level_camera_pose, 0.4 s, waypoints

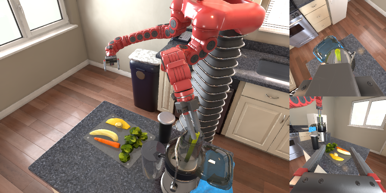R -225 712 1187, 16 7 -98, -99 3 -16, 80. L 191 571 483, 30 80 -53, -87 0 -49, 16. Camera 983, 0 63 78, 100 0 0
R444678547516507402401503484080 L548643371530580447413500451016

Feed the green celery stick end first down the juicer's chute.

R444678547517507402401503484080 L548643371530580447413500451046
